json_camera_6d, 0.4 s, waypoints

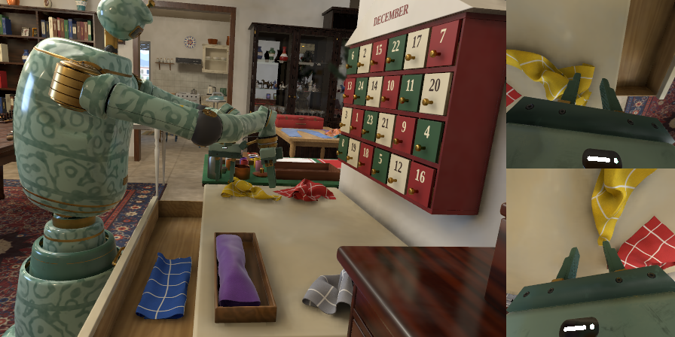R 65 46 1203, 14 97 18, 11 -20 97, 44. L -99 33 1251, -6 99 14, -99 -8 10, 37. Base. Camera 1118, 6 -98 -21
{"right": {"position": [0.065, 0.046, 1.203], "rotation": [-0.985, 0.113, 0.133, 0.109, -0.200, 0.974], "gripper": 0.044}, "left": {"position": [-0.099, 0.033, 1.251], "rotation": [-0.107, 0.133, -0.985, -0.992, -0.077, 0.098], "gripper": 0.037}, "base": [0.000, 0.000, 0.000]}

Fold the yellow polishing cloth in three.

{"right": {"position": [0.082, 0.058, 1.231], "rotation": [-0.986, 0.166, 0.004, -0.031, -0.209, 0.977], "gripper": 0.044}, "left": {"position": [-0.097, 0.040, 1.250], "rotation": [-0.108, 0.133, -0.985, -0.992, -0.076, 0.098], "gripper": 0.037}, "base": [0.000, 0.000, 0.000]}
